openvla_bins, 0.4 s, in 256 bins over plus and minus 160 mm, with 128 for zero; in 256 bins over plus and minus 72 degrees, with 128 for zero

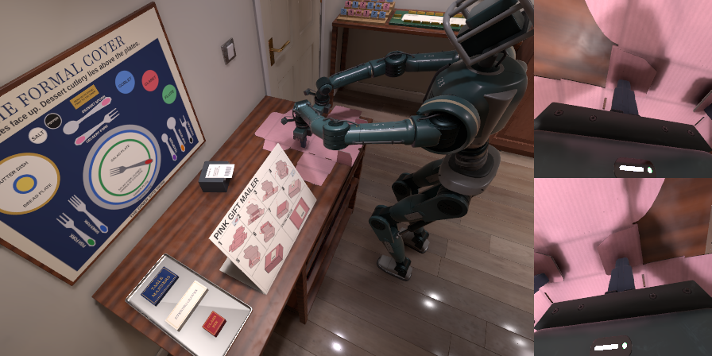R 252 -280 1449, 1 59 81, 48 -71 51, 0. L 171 -156 1372, 12 64 76, 47 -71 53, 0. Base. Camera 978, -11 -64 -76

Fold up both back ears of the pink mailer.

128 127 127 128 128 128 0 128 128 128 128 128 128 1 128 128 128
